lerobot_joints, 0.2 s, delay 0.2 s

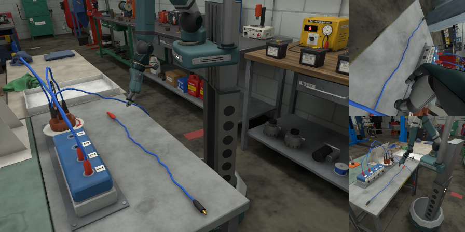R joints -32 31 141 -25 -65, 409 187 963, 48 -35 -81, 13 94 -33, 32, tips 15 14 124, 15 79 126, 6 44 74. Torso joints 767. Base. Camera 415 1296 1414, -17 -88 -45, -98 21 -5
{"j1.pos": -31.8, "j2.pos": 31.1, "j3.pos": 141.2, "j4.pos": -25.2, "j5.pos": -65.4, "grip.pos": 33, "thumb_x.pos": 15.1, "thumb_y.pos": 14.4, "thumb_z.pos": 124.2, "index_x.pos": 14.9, "index_y.pos": 79.1, "index_z.pos": 125.7, "middle_x.pos": 6.2, "middle_y.pos": 43.5, "middle_z.pos": 74.4, "t1.pos": 767.2, "forward.pos": 0.0, "left.pos": 0.0, "turn_left.pos": 0.0}

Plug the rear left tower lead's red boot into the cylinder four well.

{"j1.pos": -28.1, "j2.pos": 32.6, "j3.pos": 141.8, "j4.pos": -15.9, "j5.pos": -73.4, "grip.pos": 33, "thumb_x.pos": 15.1, "thumb_y.pos": 14.2, "thumb_z.pos": 124.2, "index_x.pos": 15.0, "index_y.pos": 79.1, "index_z.pos": 125.7, "middle_x.pos": 6.1, "middle_y.pos": 43.5, "middle_z.pos": 74.5, "t1.pos": 767.2, "forward.pos": 0.0, "left.pos": 0.0, "turn_left.pos": 0.0}
